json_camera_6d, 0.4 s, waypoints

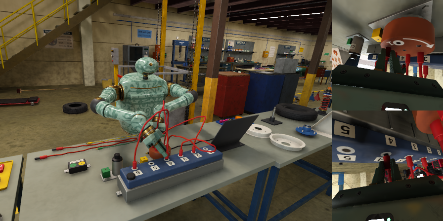R -2 211 964, 62 78 -2, 35 -25 90, 15. L -71 185 1107, -17 88 -45, 98 11 -15, 11. Base. Camera 627, 6 -95 -31
{"right": {"position": [-0.002, 0.211, 0.964], "rotation": [-0.701, 0.570, 0.430, 0.347, -0.254, 0.903], "gripper": 0.015}, "left": {"position": [-0.071, 0.185, 1.107], "rotation": [0.080, 0.469, 0.880, 0.983, 0.110, -0.148], "gripper": 0.011}, "base": [0.000, 0.000, 0.000]}

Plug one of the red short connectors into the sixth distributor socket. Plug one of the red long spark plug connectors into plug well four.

{"right": {"position": [-0.002, 0.229, 0.970], "rotation": [-0.719, 0.544, 0.433, 0.343, -0.263, 0.902], "gripper": 0.000}, "left": {"position": [-0.072, 0.196, 1.109], "rotation": [0.084, 0.440, 0.894, 0.983, 0.113, -0.148], "gripper": 0.000}, "base": [0.000, 0.000, 0.000]}
